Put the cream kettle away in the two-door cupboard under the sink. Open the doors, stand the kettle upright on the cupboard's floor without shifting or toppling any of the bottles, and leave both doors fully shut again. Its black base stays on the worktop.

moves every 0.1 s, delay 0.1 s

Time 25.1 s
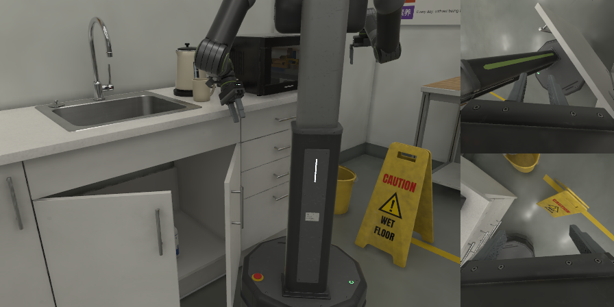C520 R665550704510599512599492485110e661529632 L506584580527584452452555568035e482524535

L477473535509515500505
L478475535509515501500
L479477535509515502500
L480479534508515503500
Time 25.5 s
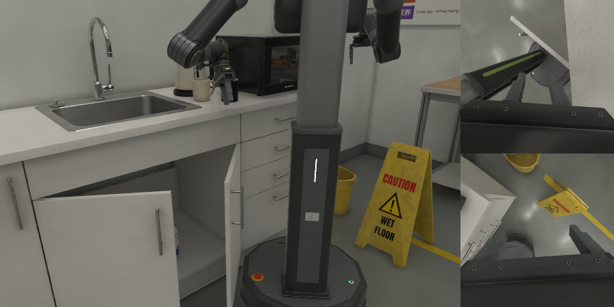C520 R665550704510599512599492485110e661529632 L496572596517590460470544585040e461520549

L480480534508515503503
L481481534508516503500
L482482534507516503500
L484483534508515503500
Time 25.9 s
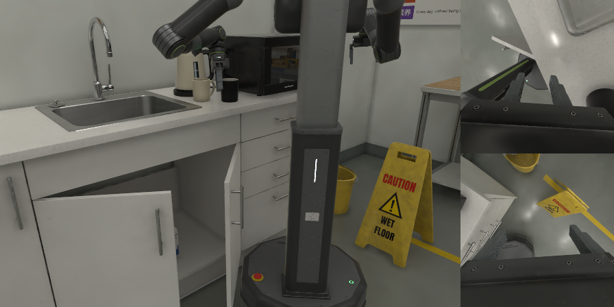C520 R665550704510599512599491485110e661529632 L489564610506594467487533593043e448514566

L485483533508515504500
L488484532508515504500
L490485532509515504500
L491485532510515504500
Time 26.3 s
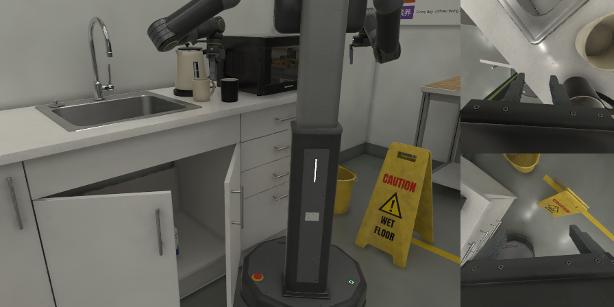C520 R665550704510599512599491485110e661529632 L481557625494597478509522597043e442509579

L493486532510514503500
L495488532510514504500
L497488531510514504500
L498488530510514504500
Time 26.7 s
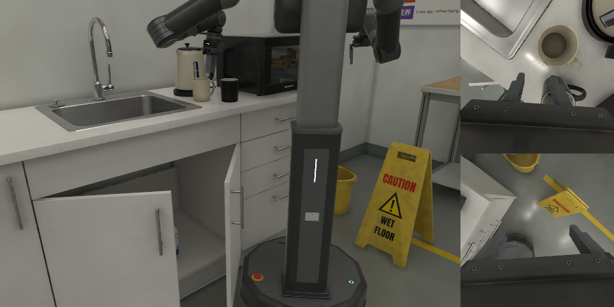C520 R665550704510599512599491485110e661529632 L477550642485599497533508594043e440508587

L498489529510514505500
L500489529510514506500
L501488528509514506500
L502487527509514506500
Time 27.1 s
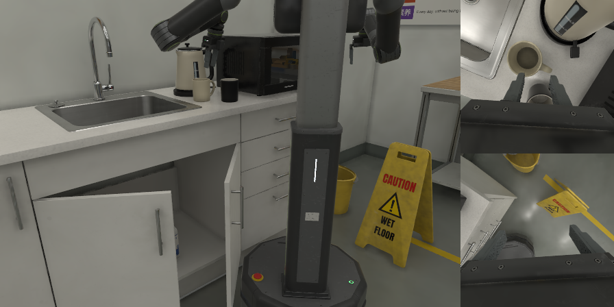C520 R665550704510599512599491485110e661529632 L477545656479597516553498585043e443511593

L503487527510514506500
L504487526510514507500
L504487525509513507500
L505486524509513507500
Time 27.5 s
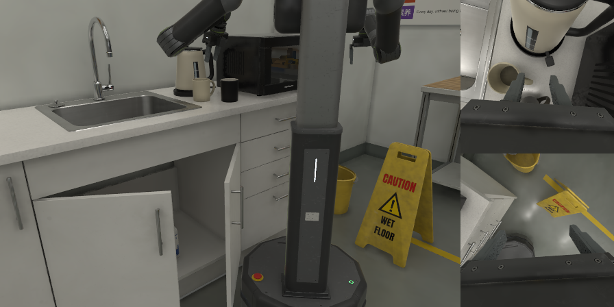C520 R665550704510599512599491485110e661529632 L478540669475591534570493571043e447517598

L505485524510513508500
L506485522510512509500
L506485521510511509500
L505485519510511510500
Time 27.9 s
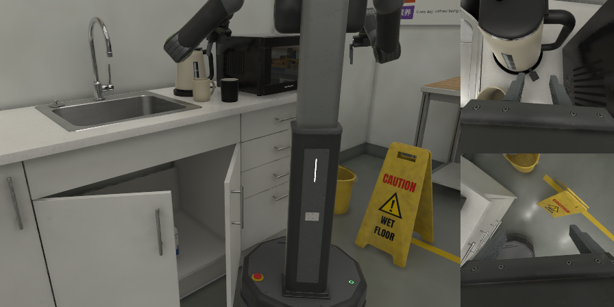C520 R665550704510599512599491485110e661529632 L480534680473582551584493555043e452522603

L504485518511510510500
L500493520509507509500
L497503522506505507500
L497510519503502503500
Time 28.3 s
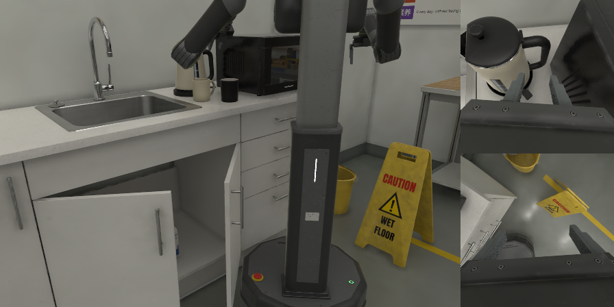C520 R665550704510599512599492485110e661529632 L481528688471570565591498542043e458528604

L497512512501500500500
L499507505
hold
hold
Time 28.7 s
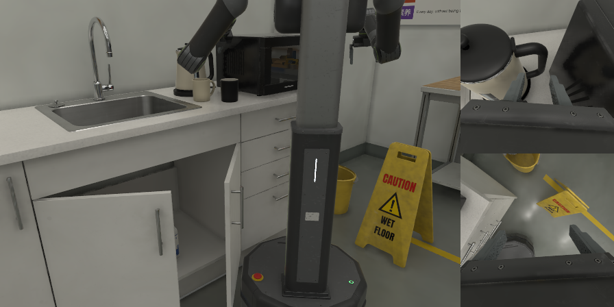C520 R665550704510599512599492485110e661529632 L480533696470567568592501540043e463532604

hold
hold
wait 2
L500498498
hold
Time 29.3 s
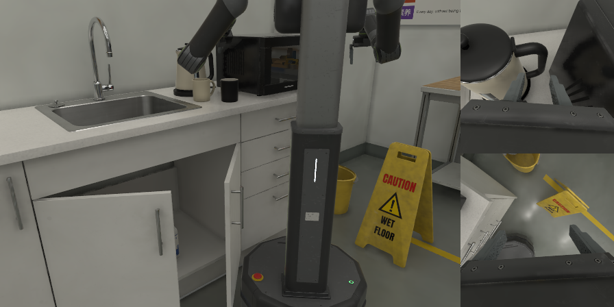C520 R665550704510599512599492485110e661529632 L480533696470567568592500540043e463532604

hold
hold
L498507505504500502500
L496514512508499503500
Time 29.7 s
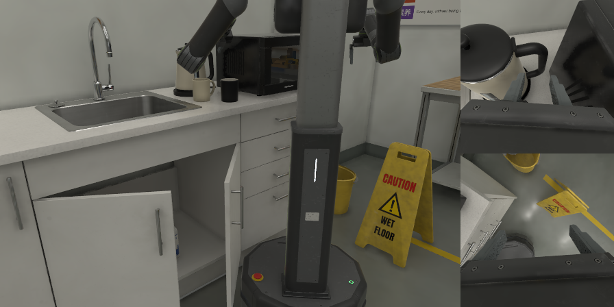C520 R665550704510599512599492485110e661529632 L479533696470566569592500540043e462532603

L495517517508499503500
L494518520506500503500
L494517521
L494515520
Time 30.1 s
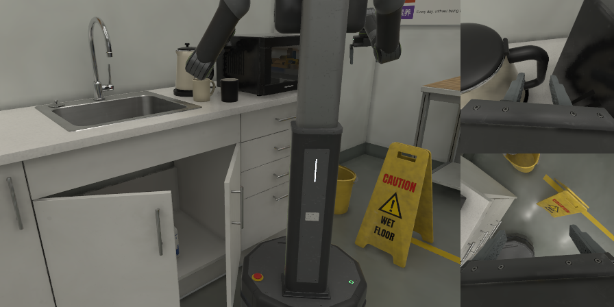C520 R665550704510599512599492485110e661529632 L477541704467558574591501540043e470538600

L494513518
L495511517
L496510514
L497509512
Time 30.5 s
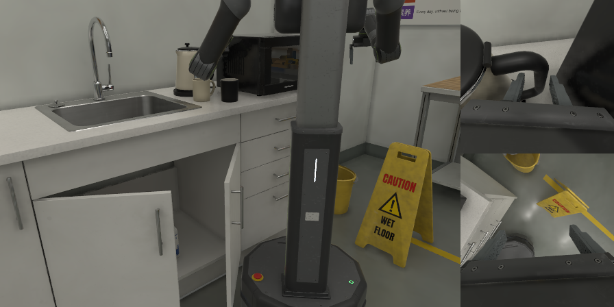C520 R665550704510599512599492485110e661529632 L474547713467558575591501540043e473539604

L498507511
L498506509
L499503504
hold
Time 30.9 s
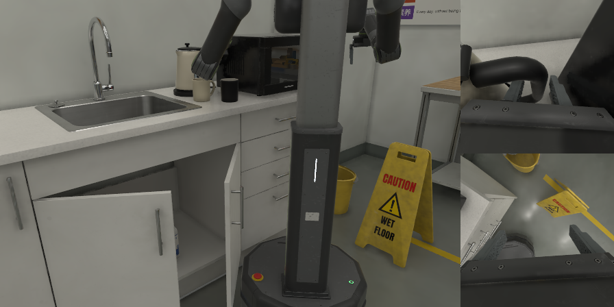C520 R665550704510599512599492485110e661529632 L473551717467558575591500540043e475539608

hold
L500499498501500500460
L500499499501500500460
L500499499500500500460
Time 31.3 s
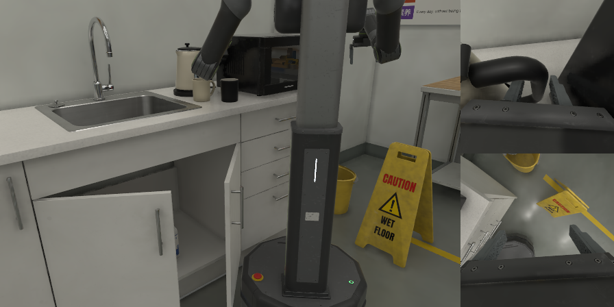C520 R665550704510599512599492485110e661529632 L473551718467557575592500540043e475539607

hold
hold
L501499499500500500468
hold
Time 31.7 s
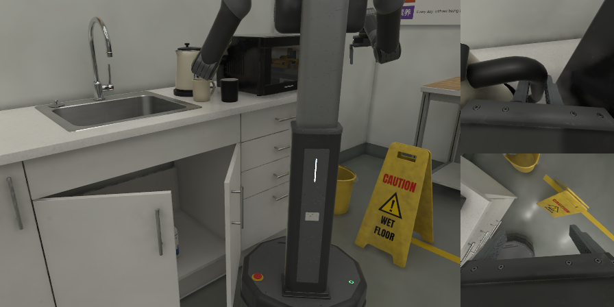C520 R665550704510599512599492485110e661529632 L473551718467557575592500540024e475539607

hold
hold
hold
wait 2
L499491498
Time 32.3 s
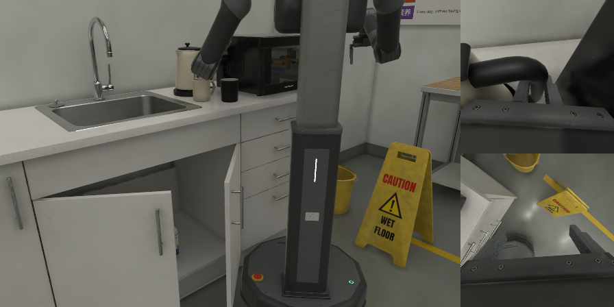C520 R665550704510599512599492485110e661529632 L473551718468557575592499540023e475539607

L499483498
L498476498
L498474495
L496477492
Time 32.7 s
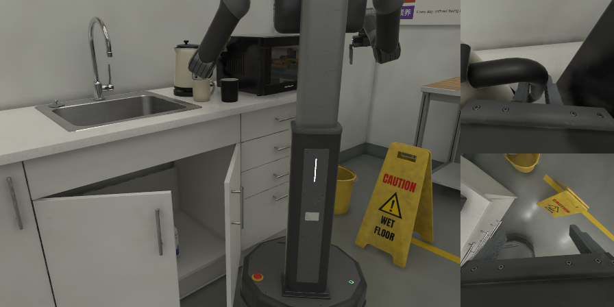C520 R665550704510599512599491485110e661529632 L472546718468557576591497540023e471537608

L495482492
L497489494
L499494497
hold
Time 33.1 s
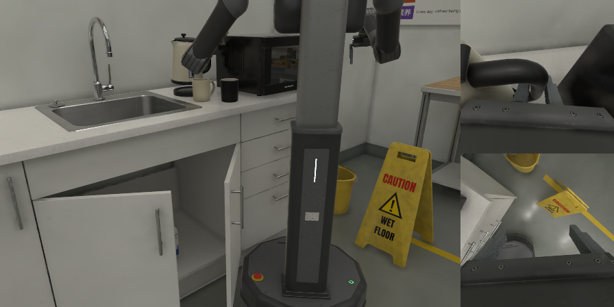C520 R665549704510599512599491485110e661529632 L470540716468557575591498540023e466533609

hold
L501497498498500504500
hold
L495497494497498503500
